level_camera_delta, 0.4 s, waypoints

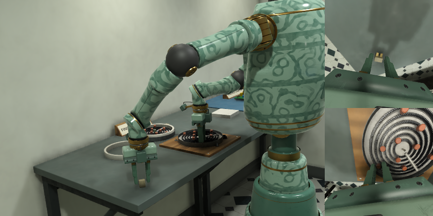R 136 505 1481, 1 100 0, 39 0 92, 18. L -107 523 1145, 0 100 0, 98 0 22, 31. Base. Camera 551, -2 23 97, 100 7 0

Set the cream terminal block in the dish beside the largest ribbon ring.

R500494501 L500493500500500500481 B500500500
